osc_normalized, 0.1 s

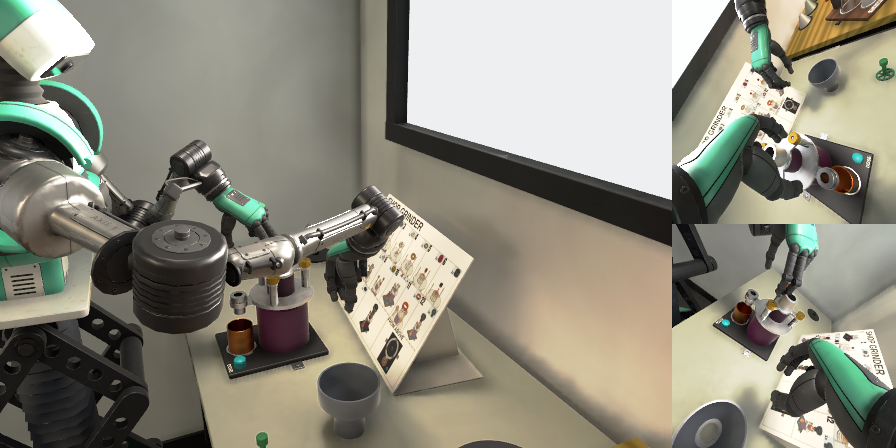R 483 -209 201, 0 0 -100, 0 100 0, 30, tips 15 24 124, 24 69 125, 6 70 125, -10 40 66, -22 39 59. L 362 -14 233, 8 9 -99, -77 64 0, 69, tips 15 -5 124, 23 -88 125, 7 -88 125, -10 -40 66, -22 -39 59. Base. Camera 172 -972 651, 34 87 -35, 93 -37 -2

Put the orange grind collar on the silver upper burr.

[0.000, 0.000, 0.000, 0.000, 0.000, 0.000, 0.39, 0.000, 0.000, 0.000, 0.000, 0.000, 0.000, 0.000, 0.000, 0.000, 0.000, 0.000, 0.000, 0.000, 0.000, 0.000, 0.098, 0.112, -0.001, -0.017, 0.002, 0.087, -0.43, 0.000, 0.000, 0.000, 0.000, 0.000, 0.000, 0.000, 0.000, 0.000, 0.000, 0.000, 0.000, 0.000, 0.000, 0.000, 0.000, 0.000, 0.000]
